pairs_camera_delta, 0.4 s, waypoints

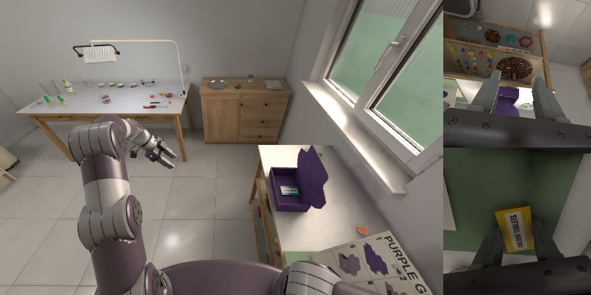R 650 722 405, 3 78 62, 96 -20 21, 44. L -228 61 770, 50 58 65, -5 -73 68, 50. Base. Camera 826, 0 -72 -69

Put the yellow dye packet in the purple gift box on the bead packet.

R: position x=+5 y=-95 z=-41 rotation rx=-8.9 ry=-20.8 rz=-15.1 grip=-2 | L: position x=+0 y=+0 z=+0 | base forward=+0 left=+0 turn_left=+0.0
